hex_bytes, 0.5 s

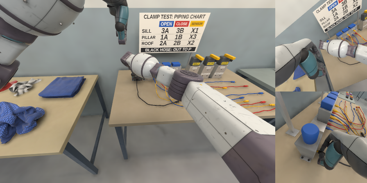R -5 497 764, -21 95 23, 98 20 6, 0, tips 24 41 134, 27 68 137, 9 56 79. L -58 100 425, 0 100 0, 7 0 -100, 13, tips 24 -34 133, 26 -81 135, 8 -55 93. Base. Head -4 40. Camera 530, 0 64 77, 100 0 0

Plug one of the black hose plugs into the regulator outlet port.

8767FB818800800800FFF81186F7BD81479F7B8800800800800800800800800800E3A800800800800800800800800800800800800800800
